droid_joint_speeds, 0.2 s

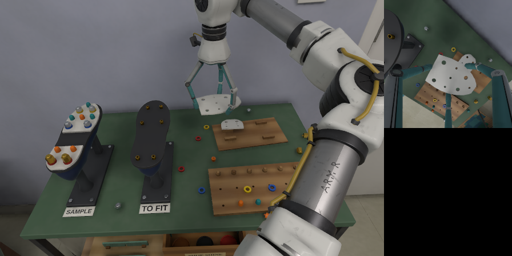R joints 135 42 -97 75 -74 105 -66, 666 -227 160, -1 0 -100, 16 -99 0, 97, tips 0 -52 199, 49 29 200, -47 29 200. Torso joints 121. Base. Camera 87 -177 590, 74 3 -67, -2 -100 -6

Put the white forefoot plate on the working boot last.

[-0.02, -0.13, 0.11, 0.03, 0.04, 0.04, -0.53, 0.53, 0.000, 0.000, 0.000, 0.000, 0.000, 0.000, 0.000, 0.000, 0.000, 0.000, 0.000, 0.000, 0.00]
